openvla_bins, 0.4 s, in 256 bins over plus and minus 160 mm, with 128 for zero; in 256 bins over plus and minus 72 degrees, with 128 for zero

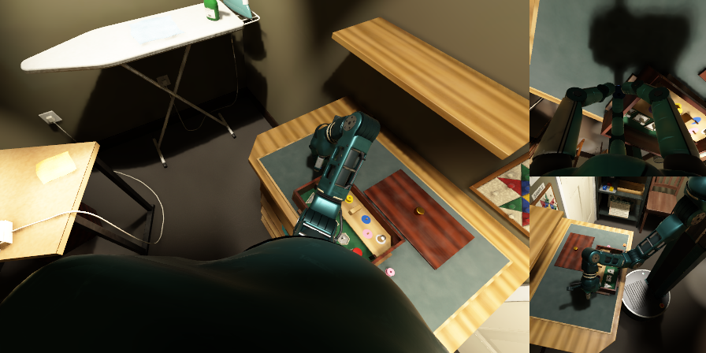R 187 -46 748, 0 51 86, 56 71 -42, 15, tips 0 -14 152, 14 8 152, -15 9 153. Base. Camera 703, 0 -52 -86

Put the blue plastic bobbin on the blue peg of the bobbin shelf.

169 169 87 130 143 152 0 128 128 128 127 129 128 129 129 128 128 128 128
